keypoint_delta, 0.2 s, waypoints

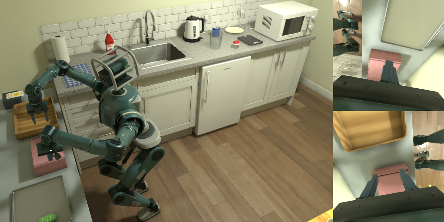R -747 1015 1306, -4 100 -2, 90 5 43, 58. L -585 1008 993, -27 94 21, -87 -14 -48, 0. Base. Camera 2000, 0 59 81, 100 0 0

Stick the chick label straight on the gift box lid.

R473496552488494496479504492 L500500500 B500500500
